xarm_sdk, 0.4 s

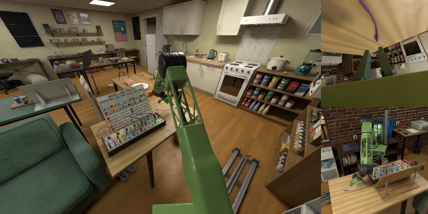R 968 30 870, 13 -66 -74, 98 19 0, 22. Base. Head -2 35. Camera 28 192 1493, 82 -3 -57, -3 -100 0
arm.set_servo_cartesian([968.4, 30.2, 870.3, 179.7, 42.4, 100.7])
arm.set_gripper_position(177)
base.move(0.0, 0.0, 0.0)
head.move(-1.9, 34.7)

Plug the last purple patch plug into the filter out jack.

arm.set_servo_cartesian([980.3, 1.4, 851.3, 180.7, 48.9, 97.7])
base.move(0.0, 0.1, 0.0)
head.move(-2.0, 34.7)
